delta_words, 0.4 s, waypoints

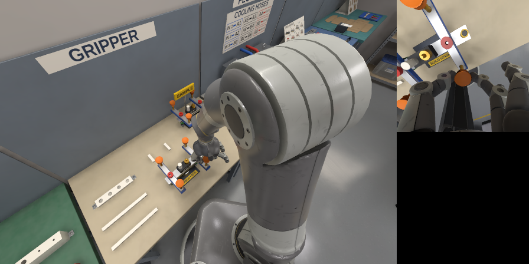R 40 702 353, 6 100 1, 97 -6 23, 27, tips 0 -27 176, 30 94 176, 0 24 179, -30 95 176. Base. Camera 1725, 0 80 59, 100 0 0

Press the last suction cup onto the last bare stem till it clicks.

R down 7 tipleft 1 close 16t500512496i500500500m500481493r500500500 B500500500
